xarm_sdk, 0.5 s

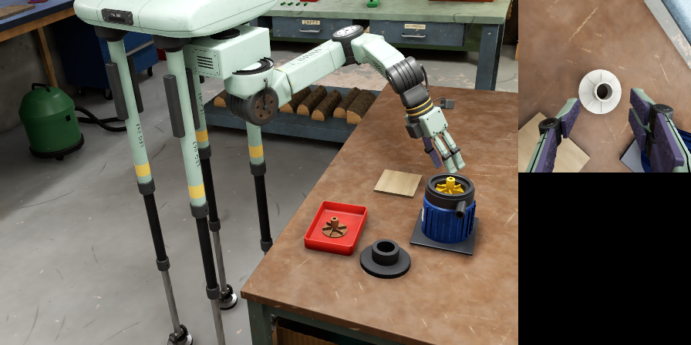R 721 128 79, 43 11 -89, 80 -51 32, 60. Base. Camera 1107 -1028 752, -56 66 -50, 79 61 -8
arm.set_servo_cartesian([720.6, 128.4, 79.3, 160.1, -18.0, 64.1])
arm.set_gripper_position(426)
base.move(0.0, 0.0, 0.0)

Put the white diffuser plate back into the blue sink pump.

arm.set_servo_cartesian([731.7, 131.8, 71.1, 164.9, -14.0, 62.8])
arm.set_gripper_position(369)
base.move(0.1, 0.0, 0.0)
